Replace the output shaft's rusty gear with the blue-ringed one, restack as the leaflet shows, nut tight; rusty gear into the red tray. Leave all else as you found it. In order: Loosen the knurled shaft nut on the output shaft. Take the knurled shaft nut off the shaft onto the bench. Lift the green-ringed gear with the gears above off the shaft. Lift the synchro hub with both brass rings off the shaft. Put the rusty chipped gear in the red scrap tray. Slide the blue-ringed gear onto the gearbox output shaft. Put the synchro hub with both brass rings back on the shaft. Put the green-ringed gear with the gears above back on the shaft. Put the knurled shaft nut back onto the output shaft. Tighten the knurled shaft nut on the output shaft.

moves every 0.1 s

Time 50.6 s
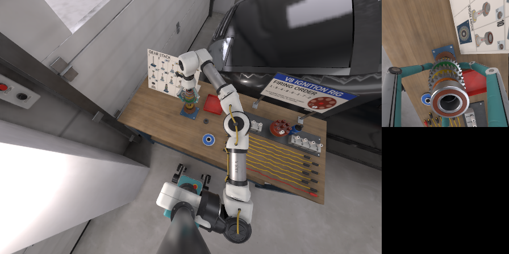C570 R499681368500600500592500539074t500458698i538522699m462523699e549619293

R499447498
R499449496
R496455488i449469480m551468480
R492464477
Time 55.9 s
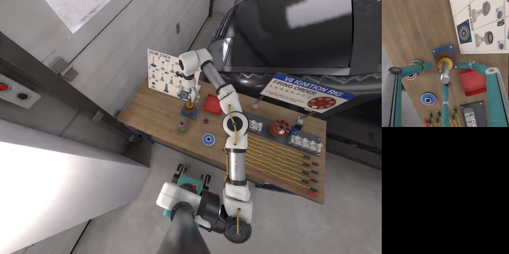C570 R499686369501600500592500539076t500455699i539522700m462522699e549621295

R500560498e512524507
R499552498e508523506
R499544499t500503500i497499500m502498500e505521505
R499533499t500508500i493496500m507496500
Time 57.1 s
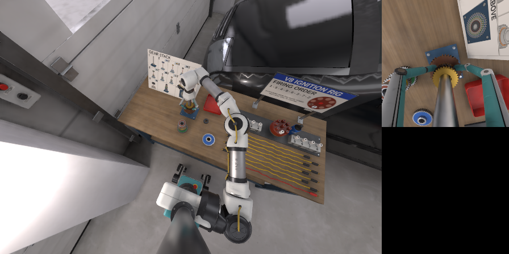C570 R499711369500600500592500539050t500469699i527516699m473516699e553631297

R500485499t500531490
R499471499m538477484
R499456499
R499446499
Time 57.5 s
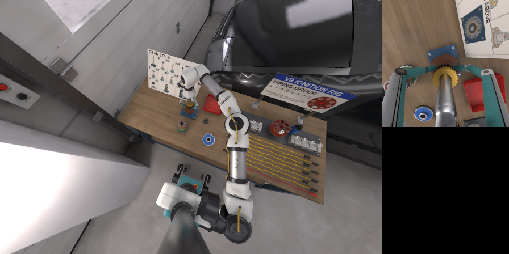C570 R499706368500600500592500539049t500469699i526516699m473516699e553627296

R499439499
R499436499
R500435498
R499438498
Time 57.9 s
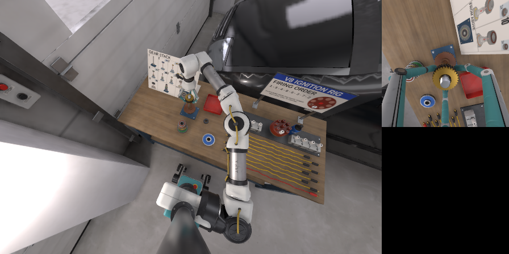C570 R499684369500600500592500539049t500469699i526516699m472516699e549620294

R499442498
R504450495
R513460488
R526477480
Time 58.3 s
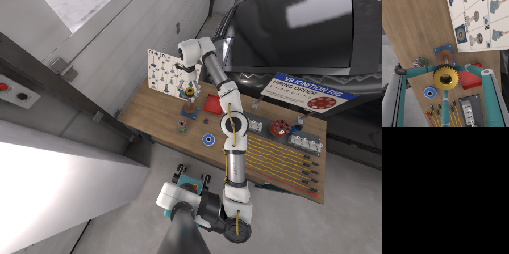C570 R501668367500600500592500539049t500469698i526516699m473516699e546614291

R539496472i462476484m540478484e559482486
R546514467e571489484
R547528466e570496483
R542538468e563506485
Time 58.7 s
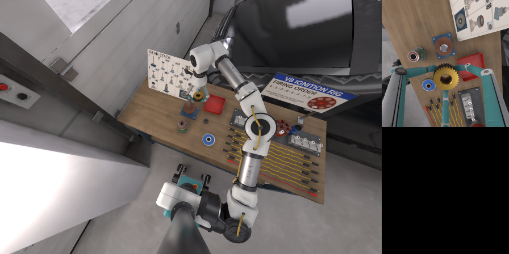C570 R515670358501600501592499539049t500470698i527516699m473517699e568608286

R536547472e554514488
R530553476e546520491
R525557480e536521494
R519559484e529524497
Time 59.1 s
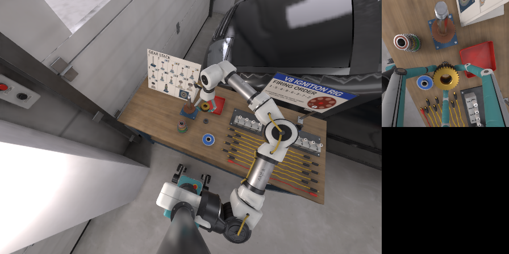C570 R526688350500600500592499539049t500470698i527516699m473517699e584613282

R515561487e522525500
R510562490
R507562494
R503554496t500529491m539476484
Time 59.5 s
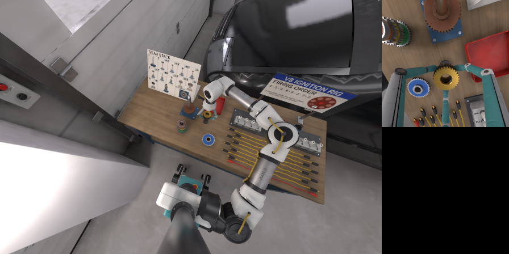C570 R530710347500600500592500539049t500470698i527516699m473517699e590622283

R501545497
R500532499
R499521499
R499514499t500515496i479488494m520488494
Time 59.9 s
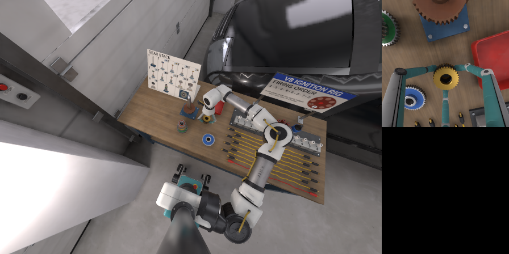C570 R531723347500600500592500539049t500470698i527516699m473516699e591629285

Rt500501500i500500501m500500501
R499503499t500499500i501500500m499501500
Rt500499500i501501500m499501500
Rt500499499i501501499m499501499
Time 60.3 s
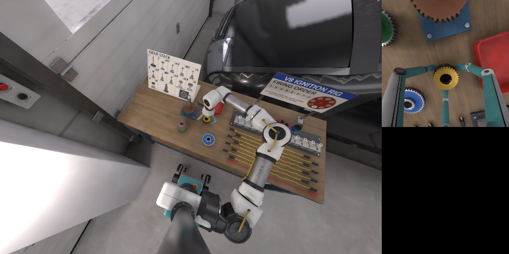C570 R531726347500600500592500539054t500467699i529518700m471518700e591630285

Rt500498500i502501500m498501500
Rt500491501i508504500m493504500
Rt500491501
R499499499i505502500m495502500
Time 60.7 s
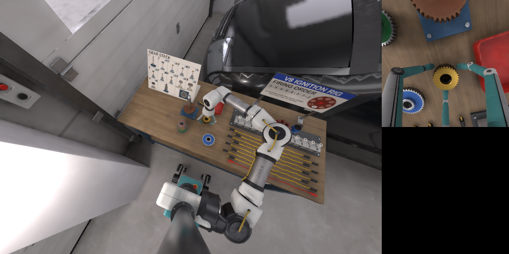C570 R531726347500600500592500539069t500459699i535521700m465521699e591630285

R499497499t500499500
R499488499t500494500i505503500m495503500
R499475499t500489500i510506500m490506500
R498459499t500484500i514508500m486508500e498480495
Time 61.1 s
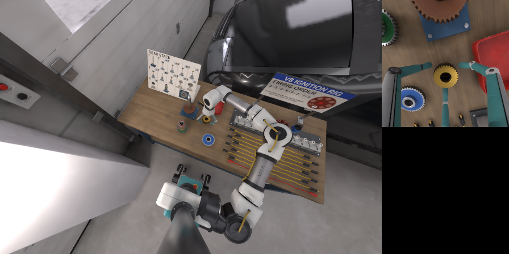C570 R531723347500600500592500539082t500452699i541524700m459524699e592628285

R497447499500500499500t500483500i515508500m485508500e496473493
R496438500501500498500t500486500i513507500m487507500e492467493
R494435501501500497500e489468493
R491433503501500496500
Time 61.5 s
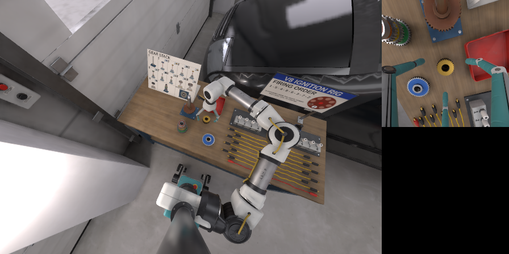C570 R531707347502600501592498539118t500434699i556532700m444532700e590618282

R488434504501500496500
R482435506501500496500
R478437509502500496500
R471441512502500496500
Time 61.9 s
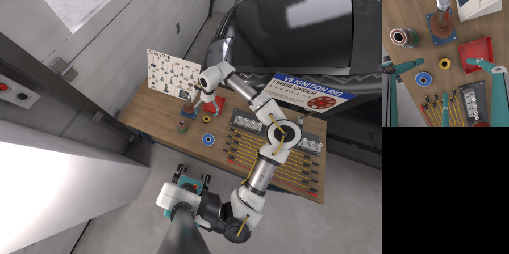C570 R526682350506600503592493539121t500433699i558534700m442533700e581608281

R464445516502500495500
R457454520502500495500
R450463523502500496500
R445478525502500496500
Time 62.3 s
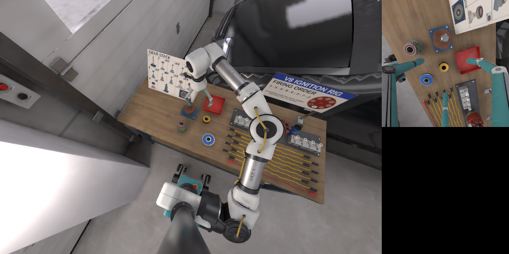C570 R514666356511599505591488539121t500433699i558534700m442533700e563603285

R443492527502500496500
R447510525502500496500
R455525520502500496500
R471539512
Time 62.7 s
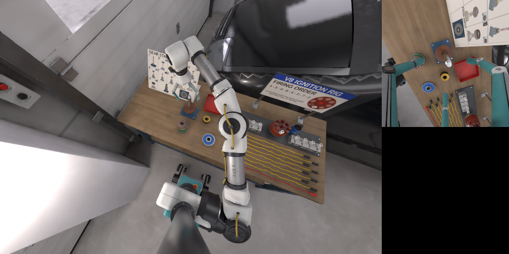C570 R497667364515599506591484539121t500433699i558534700m442533700e540610290

R486550506e494521509
R497558502e509519509
R500562499
R500564498
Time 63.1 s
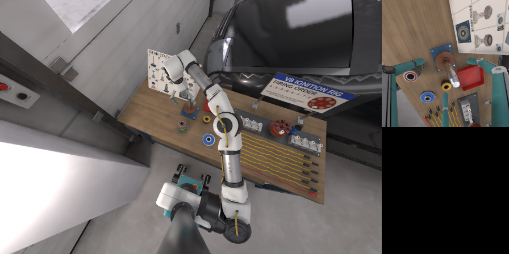C570 R494685366517598506590482539121t500433699i558534700m442533700e539616292

R500563498
R500558498
R500550499
R500538499
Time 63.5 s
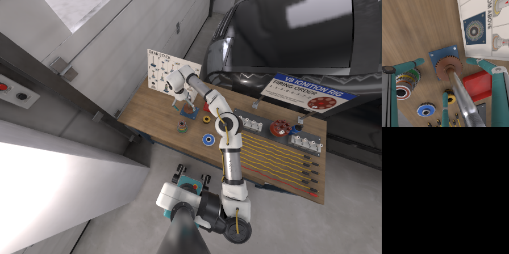C570 R494705366517598507591482539121t500433699i558534700m442533700e542624295

R499529499
R499522499
R499518499
R500512499
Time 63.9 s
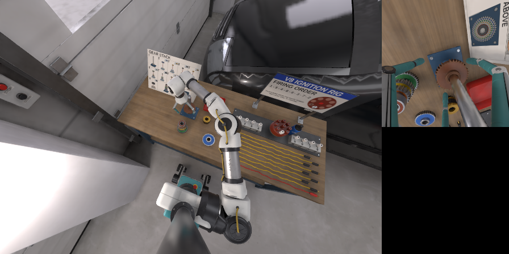C570 R493715366516598507591482539121t500433699i558534700m442533700e543629297

hold
R500501499
Rt500503500i499499500m502499500
Rt500509500i494496500m507496500
